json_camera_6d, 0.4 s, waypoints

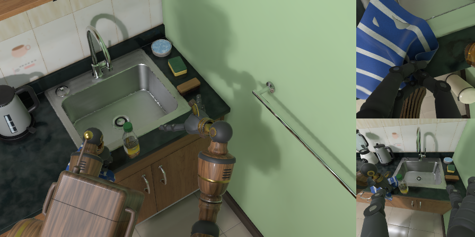R 2 -8 1735, -59 -23 78, 74 -55 40, 126, tips 0 -76 145, 23 103 129, 0 74 146, -23 102 129. L -317 195 1995, 1 53 85, 99 -15 8, 0, tips 0 3 142, 23 12 140, 0 -11 149, -23 14 139. Camera 1884, -3 -61 -79
{"right": {"position": [0.002, -0.008, 1.735], "rotation": [-0.337, -0.805, -0.488, 0.735, -0.549, 0.398], "gripper": 0.126, "thumb": [0.000, -0.076, 0.145], "index": [0.023, 0.103, 0.129], "middle": [0.000, 0.074, 0.146], "ring": [-0.023, 0.102, 0.129]}, "left": {"position": [-0.317, 0.195, 1.995], "rotation": [-0.166, -0.832, 0.529, 0.986, -0.148, 0.076], "gripper": 0.000, "thumb": [0.000, 0.003, 0.142], "index": [0.023, 0.012, 0.140], "middle": [0.000, -0.011, 0.149], "ring": [-0.023, 0.014, 0.139]}}

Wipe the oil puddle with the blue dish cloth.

{"right": {"position": [0.001, -0.008, 1.737], "rotation": [-0.337, -0.805, -0.487, 0.736, -0.549, 0.398], "gripper": 0.126, "thumb": [0.000, -0.074, 0.145], "index": [0.023, 0.102, 0.129], "middle": [0.000, 0.073, 0.147], "ring": [-0.023, 0.102, 0.129]}, "left": {"position": [-0.342, 0.206, 1.993], "rotation": [-0.167, -0.835, 0.525, 0.986, -0.147, 0.079], "gripper": 0.000, "thumb": [0.000, -0.017, 0.129], "index": [0.023, 0.013, 0.139], "middle": [0.000, 0.013, 0.139], "ring": [-0.023, 0.014, 0.139]}}
